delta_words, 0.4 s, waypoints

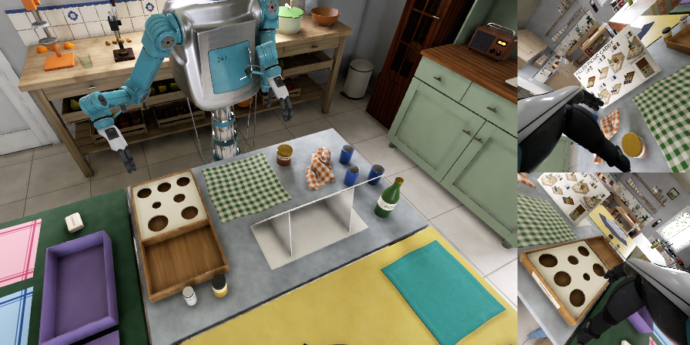R -486 739 756, 0 100 0, 59 0 -81, 96, tips 15 -12 123, 21 106 124, 4 106 125. L 86 643 945, 0 100 0, -59 0 81, 96, tips 15 12 123, 21 -106 124, 4 -106 125. Base. Camera 928, 1 73 69, 100 -2 0

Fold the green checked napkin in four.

R right 0 tipaway 0 L right 0 B513422396
